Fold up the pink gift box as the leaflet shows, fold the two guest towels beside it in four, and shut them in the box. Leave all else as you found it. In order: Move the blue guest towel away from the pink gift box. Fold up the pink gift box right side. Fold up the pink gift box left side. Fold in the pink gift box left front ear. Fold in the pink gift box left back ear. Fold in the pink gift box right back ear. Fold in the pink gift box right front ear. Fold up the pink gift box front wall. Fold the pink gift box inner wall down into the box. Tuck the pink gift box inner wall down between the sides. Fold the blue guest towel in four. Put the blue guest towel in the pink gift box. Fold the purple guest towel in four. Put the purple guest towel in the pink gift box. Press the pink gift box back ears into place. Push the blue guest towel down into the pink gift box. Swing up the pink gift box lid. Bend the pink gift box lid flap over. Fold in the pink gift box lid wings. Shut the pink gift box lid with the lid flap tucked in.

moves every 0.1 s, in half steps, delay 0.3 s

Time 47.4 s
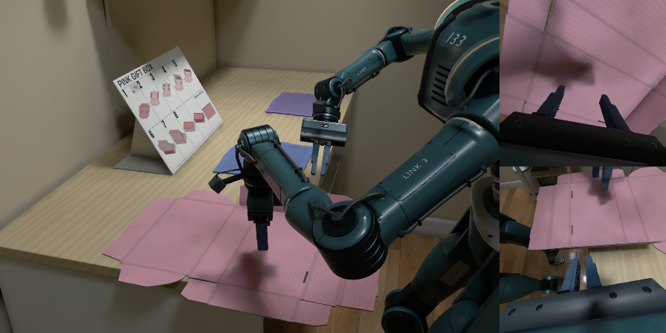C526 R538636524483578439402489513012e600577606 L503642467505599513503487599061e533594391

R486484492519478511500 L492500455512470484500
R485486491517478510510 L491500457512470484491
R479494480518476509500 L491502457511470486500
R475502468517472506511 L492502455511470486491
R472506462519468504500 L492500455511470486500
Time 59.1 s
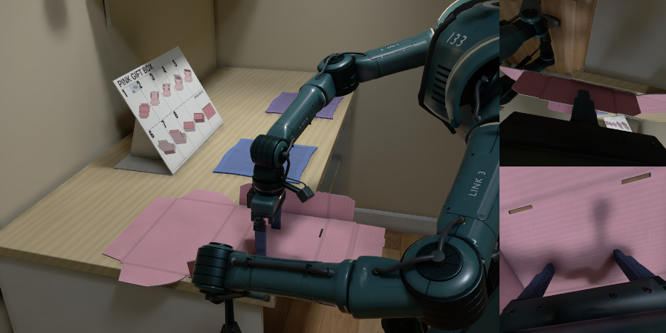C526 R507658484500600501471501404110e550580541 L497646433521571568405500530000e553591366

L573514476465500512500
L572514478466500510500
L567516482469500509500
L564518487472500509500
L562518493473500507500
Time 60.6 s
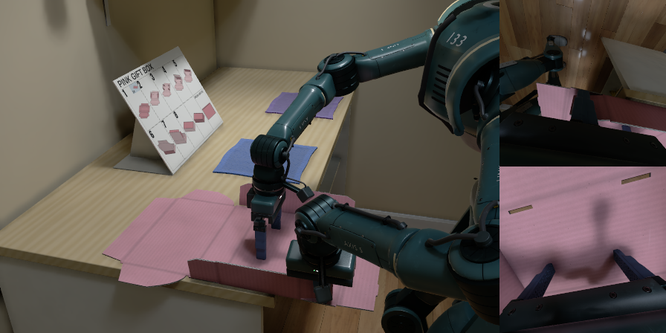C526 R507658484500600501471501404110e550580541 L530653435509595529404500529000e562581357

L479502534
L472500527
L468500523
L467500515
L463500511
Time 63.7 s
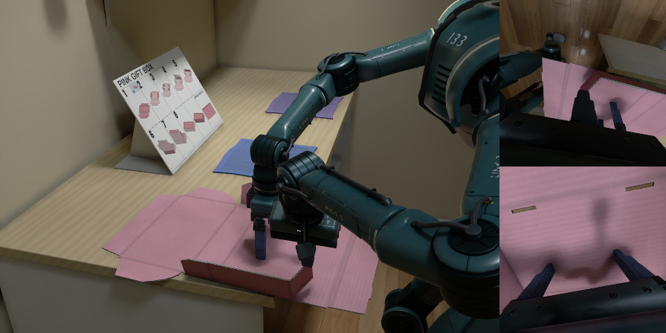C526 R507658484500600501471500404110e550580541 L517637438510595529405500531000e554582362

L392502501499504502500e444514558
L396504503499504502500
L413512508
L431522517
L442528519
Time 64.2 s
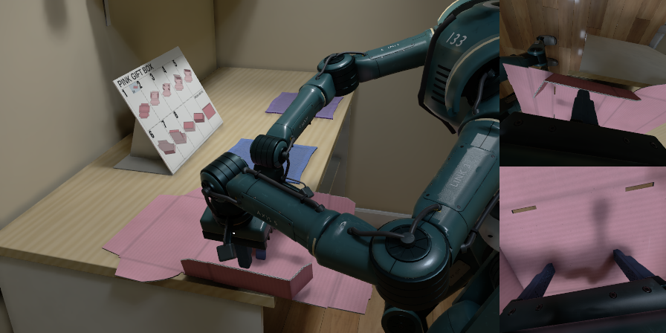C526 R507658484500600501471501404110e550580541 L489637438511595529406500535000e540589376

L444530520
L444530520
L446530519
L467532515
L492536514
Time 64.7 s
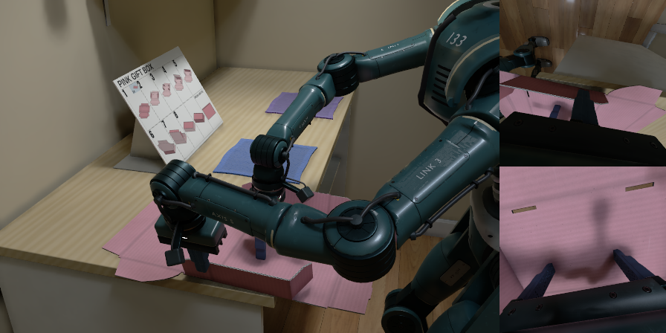C526 R507658484500600501471501404110e550580541 L472643443511595529406500535000e531591391

L503538511
L504536512
L506522517
L504508524
L504500528
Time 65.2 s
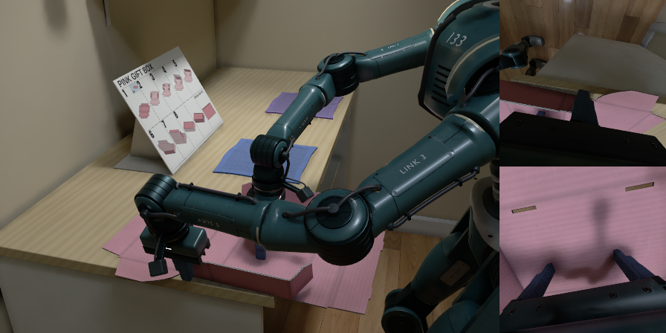C526 R507658484500600501471501404110e550580541 L467651447511595529406500535000e529593399

L506500529
L508500533
L515500537
L522502537
L529502534e506504494
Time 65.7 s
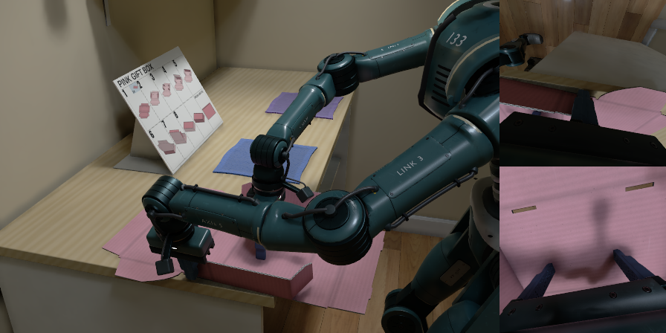C526 R507658484500600501471501404110e550580541 L469653453511595528406500535000e529595402

L534502525
L537500515
L539500505
L536500498
L535502493
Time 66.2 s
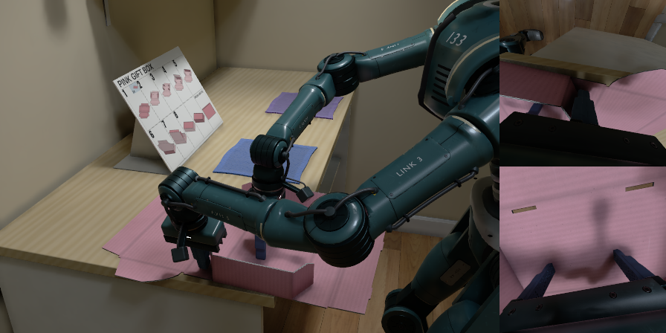C526 R507658484500600501471501404110e550580541 L475653461511595528406500535000e531596400

L531502488
L518502490
hold
hold
hold
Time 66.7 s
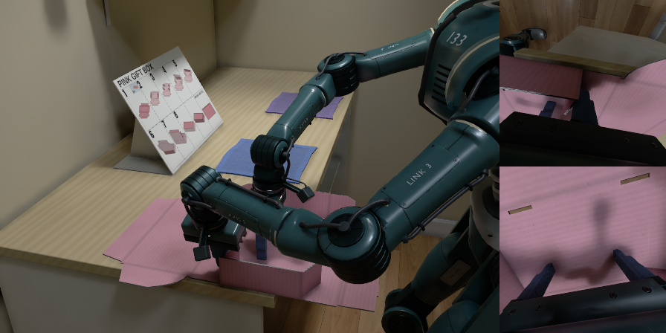C526 R508658484501600500471501404110e550580541 L484653460511595529406500535000e534598393

hold
L484498507
L469496512
L459492510
L457486502
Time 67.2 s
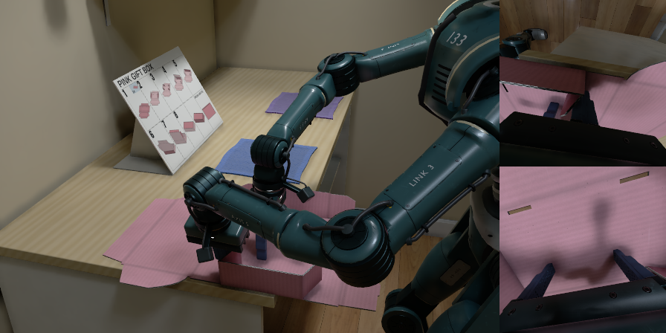C526 R508658484500600500471501404110e550580541 L484653460511595529406500535000e534598394

L459474494
L465464488
L476454490
L488450493
L493448496
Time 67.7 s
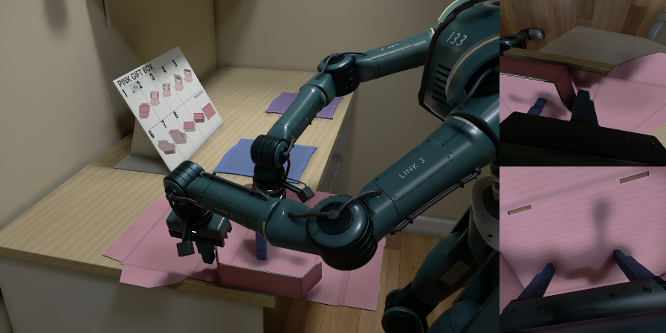C526 R508658484500600500471501404110e550580541 L474649460511595529406500535000e529594400

L495452497
L497468498
hold
hold
hold
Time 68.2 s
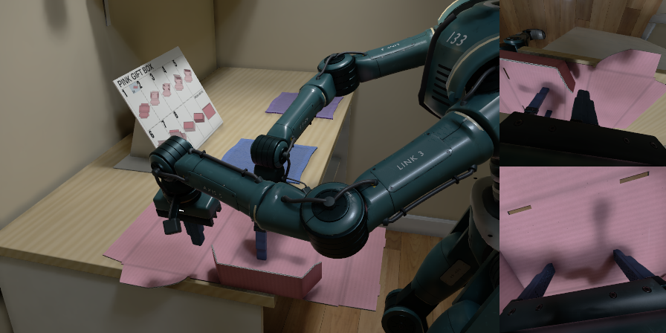C526 R508658484500600500471501404110e550580541 L471636459511595529406500535000e527590399

R498472503 L511500502499514502500
R499438506499502502490 L521498503499528506500
R500422516496510502500 L527496502498534508500
R506432529495518501481 L528496500497532510500e502494485
R505438538493524500500 L527498502497532510500
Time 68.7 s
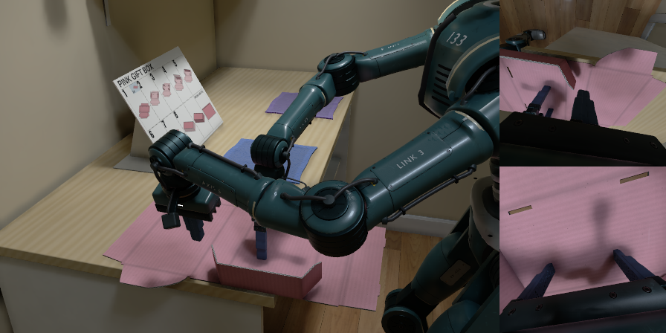C526 R507654485500600500470500404110e549577543 L473635459512595527409499541000e527590399

R505444538493524500487 L527498505498534508513
R500464539491530499500 L527500505498534503500
R497486540492534498485 L528502508498534499524
R494498541493536496500 L526502511498532496500
R494498541493536496486 L525502513499532495518
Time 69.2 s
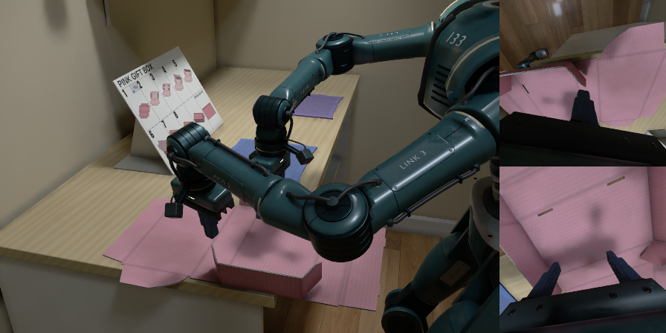C526 R508637492498600495454495411078e550570558 L480635460511597522426494567006e528589396

R496498542493538496500 L526502511500534496500
R496498542493538496486 L527504509499534497516
R494498541493538496500 L527504509499532497500
R494496541492536498486 L526504511499532497517
R494496541492536498500 L526504511498534496500
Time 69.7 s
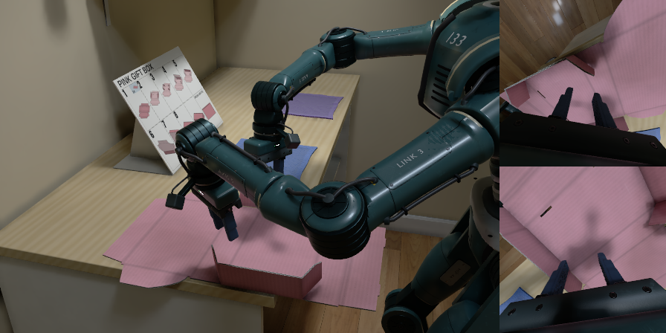C526 R507636503499599489427491432051e554570568 L487635462519597516449496586041e527590398

R494498541493538496486 L528502512498534496517
R495498539493538496500 L527502509499532497500
R495498539495536497486 L527504509499532497516
R494496541495536497500 L527504509498534496500
R494498541493536496496 L526502511498534496516
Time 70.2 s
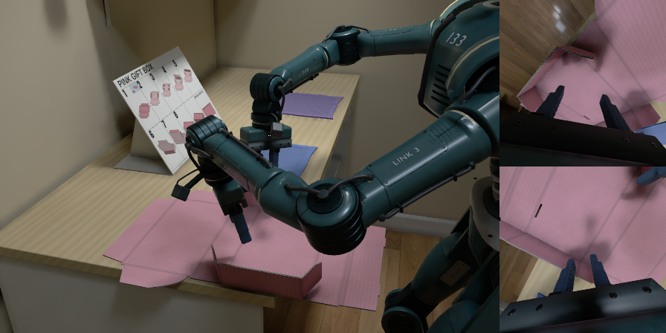C526 R506635514497599483408491461021e560571576 L494636465525596508477499597075e526590401

R492502537493534496500 L526502511499532497500e493494512
R489508533493532496500 L526504511499532497507e492488509
R489512531496530495500 L520516510499526497500e494494510
R489512531494528494500 L513530510499520497504
R490512532494528494500 L509536508499516497500
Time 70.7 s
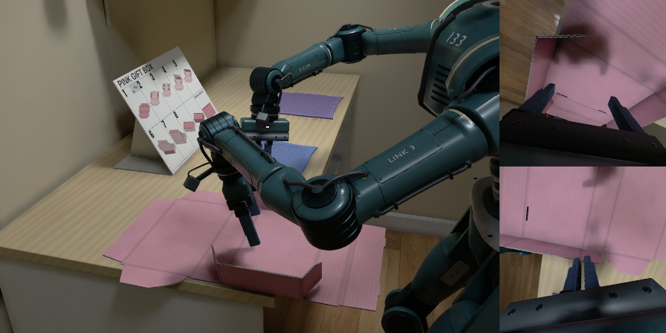C526 R504635524494598479401492493007e565572583 L501637468529596498506500600103e525589405

R489510533494528494493 L509536508501514498503
R489510531496528495500 L509536508500514500500
R489514526496528495500 L509536508500514500500
R493528515498518496500 L507534504500510500500
R496540502 L502532501
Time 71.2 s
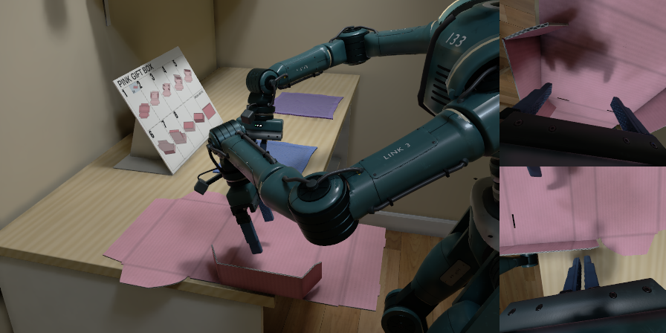C526 R501638532493597476402498519000e567574585 L504645470530595493524500597110e525592408

R497546493500500500500 L500530500
R497546493 L500528500
R498538492 L500522500
R496530491 L500516500
R497526489 L500514500
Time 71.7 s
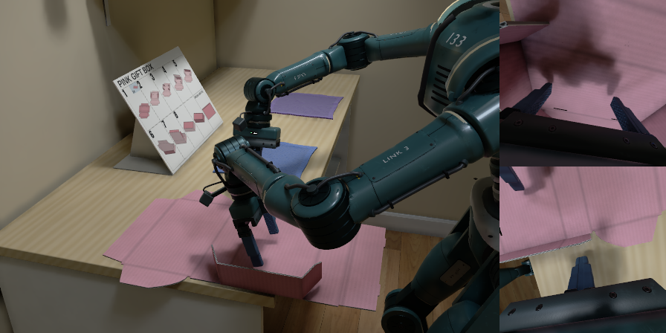C526 R500647534493597475404500529000e567579583 L505653471529595491529500596110e526595410

R499524490 L500514500
R499514495
hold
hold
hold
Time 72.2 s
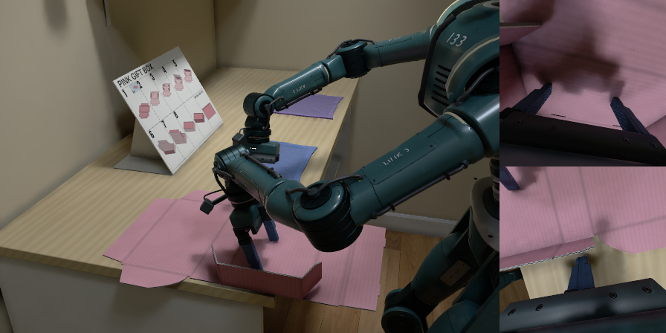C526 R499654532493597475404500529000e566582580 L505656471529595491529500596110e527596411

R492500490
R485500479
R482500473
R483500474
R485500467
R487502460
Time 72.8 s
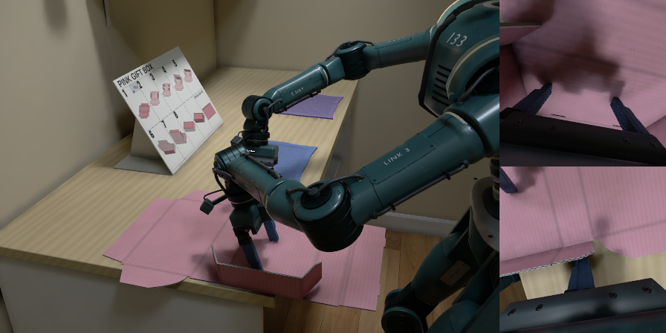C526 R497654529492597475404500529000e564582577 L505656471529595491529500596110e527596411

R492502455
R499502455e486496477
R507500457
R513500459
R519500465
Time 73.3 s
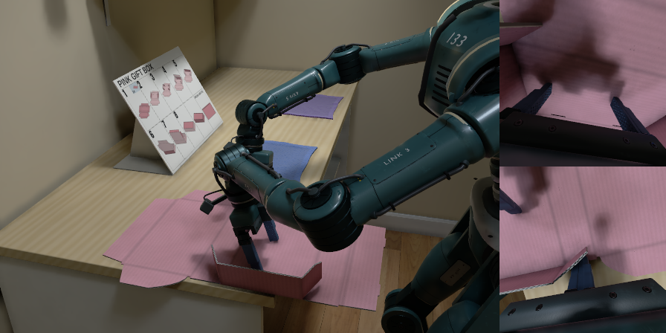C526 R494654520493597476404500529000e559582570 L505656471529595491529500596110e527596411

R526502469
R528502477
R530502481
R521500489
hold
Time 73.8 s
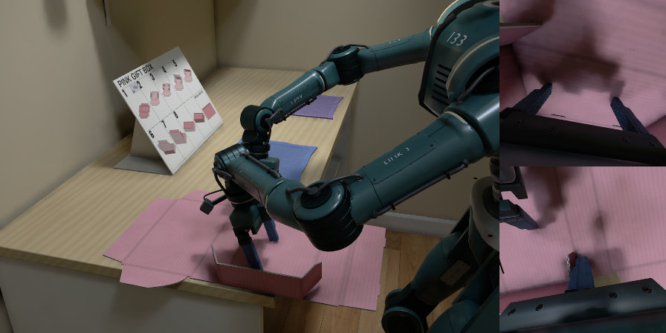C526 R499654511492597476404500529000e559582570 L505656471529595491529500596110e527595411

hold
hold
hold
hold
R497502501
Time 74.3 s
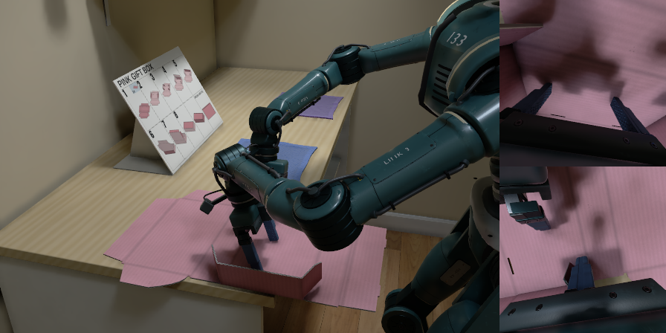C526 R503654508492597475404500529000e560582571 L505656471529595491529500596110e527595411

hold
hold
hold
R482500510
R466498522
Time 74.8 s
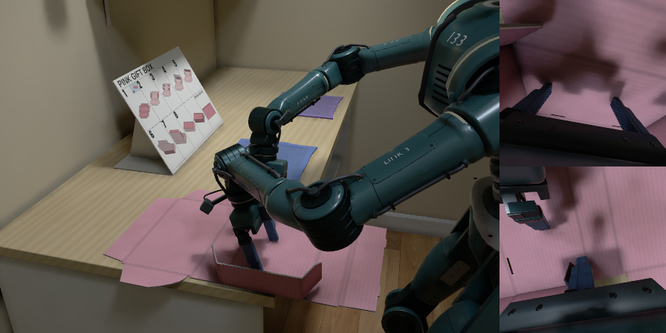C526 R502654509492597476404500529000e560582571 L505656471529595491529500596110e527595411

R461490530
R469484533
R478478529
R487476522
R491476518
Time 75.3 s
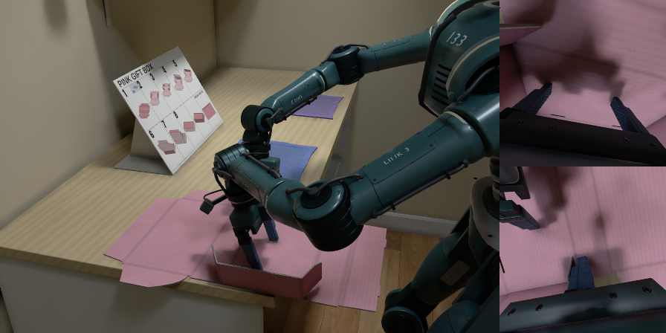C526 R496653513493597475404500529000e559581570 L505656471529595491529500596110e527595411

R493474519
R495466516
R498456511
R500452507
R500452507
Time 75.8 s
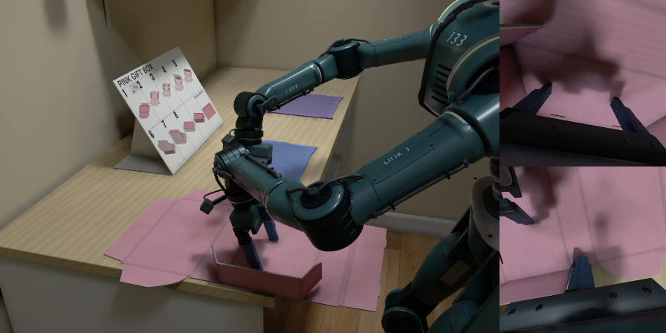C526 R494646519492597475404500529000e559577572 L505656471529595491529500596110e527595411

R500470504
hold
hold
hold
hold
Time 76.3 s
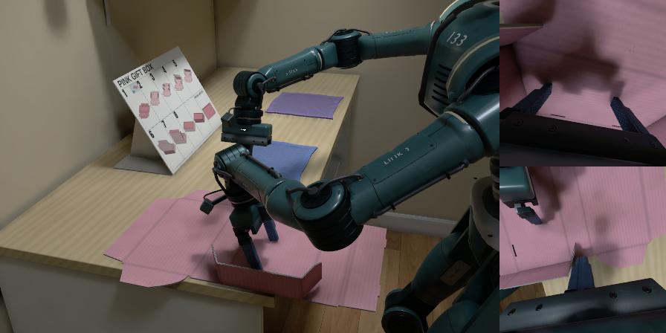C526 R494636520492597475404500529000e559573575 L505656471529595491529500596110e527595411

hold
hold
R498502499
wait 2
R500502500
R506502501
R537502504
R570502507
R590502510
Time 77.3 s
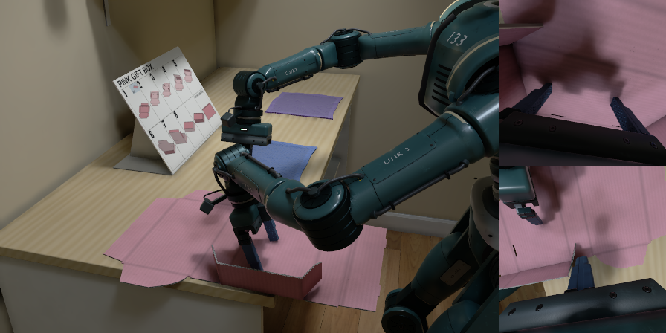C526 R494636520492597475404500529000e559573575 L505656471529595491529500596110e527595411

R592502511
R593502509
R593502509
R593502509
R589504507
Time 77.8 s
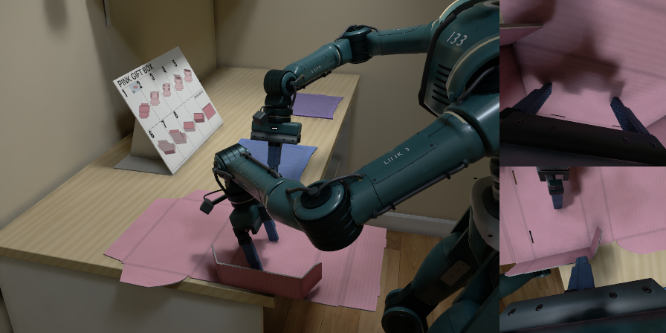C526 R516636523492597476404499529000e571573589 L505656471529595491529500596110e527595411

R584516497e539500528
R578528486
R575534480
R573534479
R573534479
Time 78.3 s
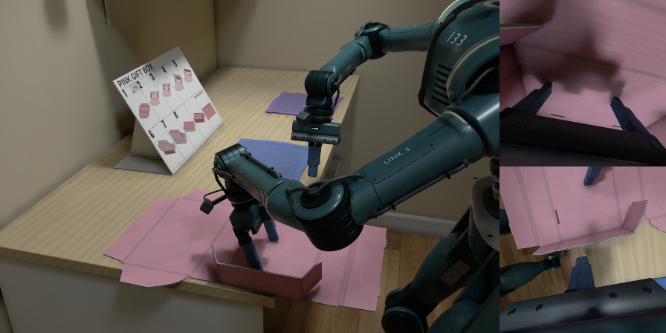C526 R539639522492597476404499530000e582574598 L505656471529595491529500596110e527595411

R568534480
R542536481
R511536481
R497538482
R493536484
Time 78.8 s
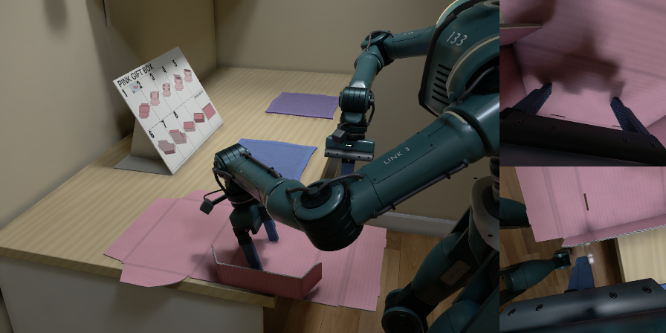C526 R556648517492597476404500529000e587580599 L505656471529595491529500596110e527595411

R496522491
hold
hold
hold
hold
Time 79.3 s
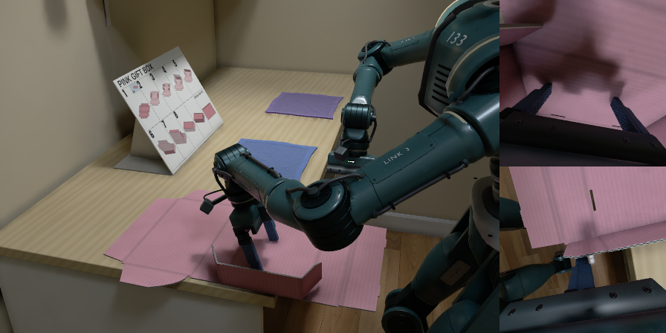C526 R556654514492597476404500529000e585585596 L505656471529595491529500596110e527595411

hold
R497500501
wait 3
R497500489e487498495
R497500477
R494500471
R495500469
R491500464
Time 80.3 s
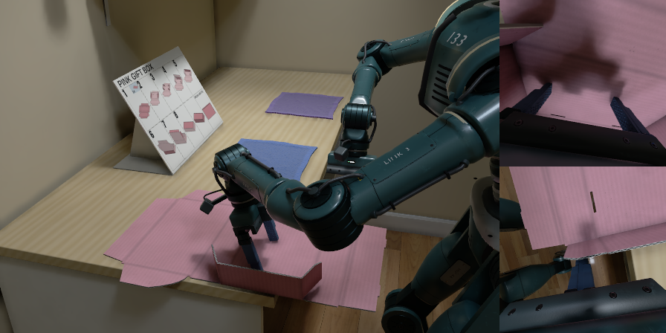C526 R555654512492597476404500529000e582585594 L505656471529595491529500596110e527596411

R485500458
R480500460
R475500464
R469500470
R463500476
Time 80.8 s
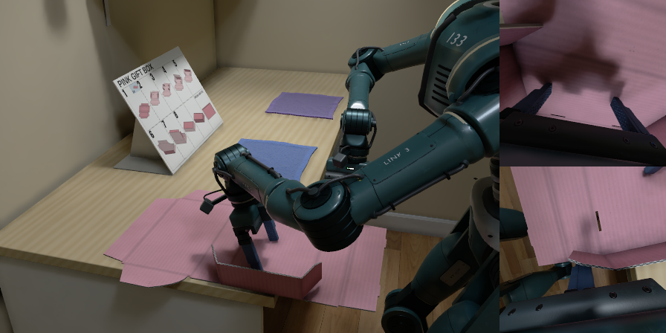C526 R552654503492597476404500529000e575588587 L505656471529595491529500596110e527596411

R459500482
R457500490
R456500499
R457500505
R473500507
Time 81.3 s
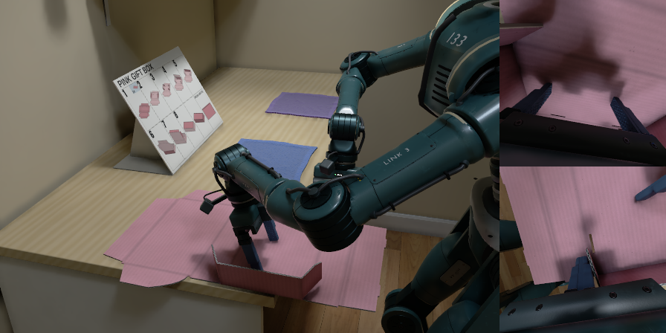C526 R543654497493597476404500529000e569589580 L505656471529595491529500596110e527596411

hold
hold
hold
hold
hold
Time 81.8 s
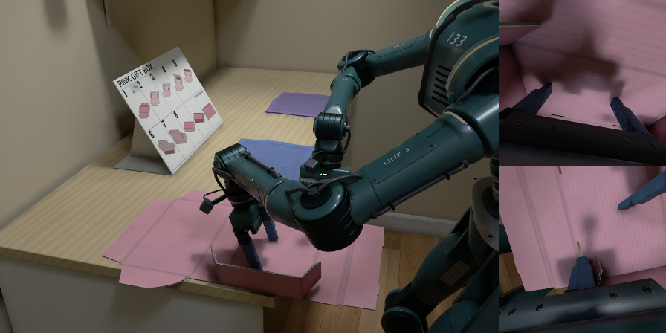C526 R538654498492597476404500529000e568588580 L505656471529595491529500596110e527596411

R500502500
hold
hold
hold
R524500496
